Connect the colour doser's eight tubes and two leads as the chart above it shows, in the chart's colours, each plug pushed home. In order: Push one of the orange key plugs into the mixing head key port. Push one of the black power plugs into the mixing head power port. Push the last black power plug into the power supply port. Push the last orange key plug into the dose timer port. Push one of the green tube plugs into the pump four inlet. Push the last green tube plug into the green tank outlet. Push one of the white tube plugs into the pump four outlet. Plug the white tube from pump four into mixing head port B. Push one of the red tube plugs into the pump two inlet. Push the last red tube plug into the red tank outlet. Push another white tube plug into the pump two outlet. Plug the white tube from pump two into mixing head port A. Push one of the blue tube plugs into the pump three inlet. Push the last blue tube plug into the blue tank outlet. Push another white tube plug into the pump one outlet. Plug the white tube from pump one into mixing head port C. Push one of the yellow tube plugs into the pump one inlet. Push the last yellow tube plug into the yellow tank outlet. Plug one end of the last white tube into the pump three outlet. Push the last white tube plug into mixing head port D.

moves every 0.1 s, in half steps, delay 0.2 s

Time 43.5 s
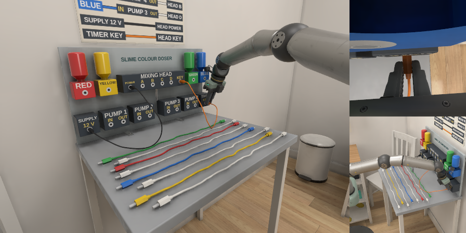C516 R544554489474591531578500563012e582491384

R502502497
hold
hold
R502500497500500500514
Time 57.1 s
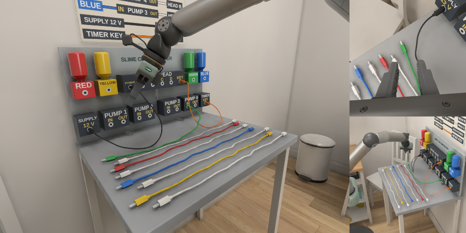C516 R461533380446583487477500597026e577457363

R475588494500478500500
R483590500500480500500
R487582501500482500500
R490566500501486498500
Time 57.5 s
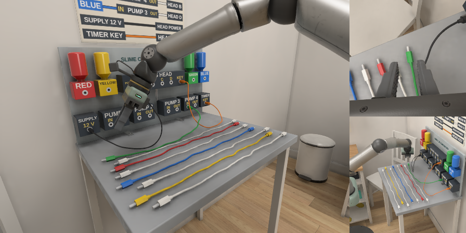C516 R456551379449584479463501593026e569472372

R494544501503490500500
hold
R500502500
hold
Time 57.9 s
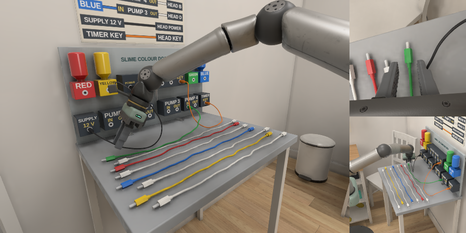C516 R454561379451584476455500589026e565479375

hold
R494512498
R486524495
R480530493
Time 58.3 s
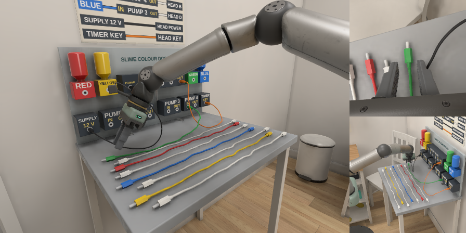C516 R454562379451584476456500590026e565480375

R480532493
R483530493
R487522494
R493512495
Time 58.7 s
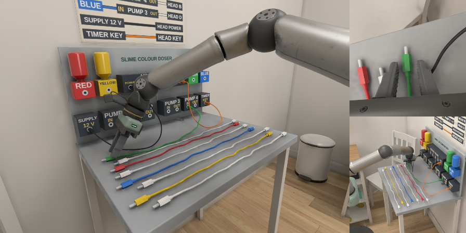C516 R450569377451584476455500590026e560484375

hold
hold
R500500500500500500474
hold
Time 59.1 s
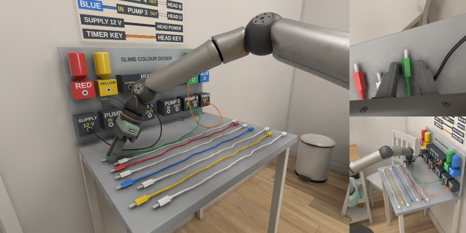C516 R449570377451584476456500590026e559485375

hold
hold
R502496501
R503476502500506500500
R509452501500512500500e520464492
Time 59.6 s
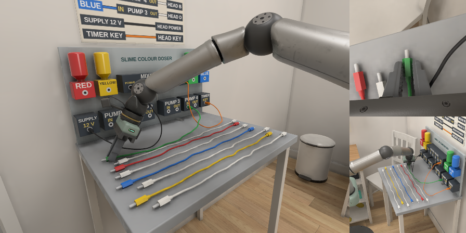C516 R449570377451584476456500590014e559485375

R528436495500518500500e538440485
R551434489498522499500e554416475
R574442481498524499500e566406465
R588454479500524500500
